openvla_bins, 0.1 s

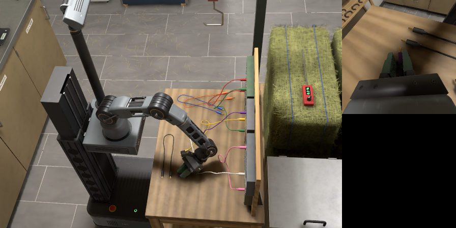R 56 295 2028, -69 69 21, -49 -67 57, 19. Base. Camera 1812, -10 -60 -79

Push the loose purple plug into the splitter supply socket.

128 128 128 128 128 128 0 128 128 128
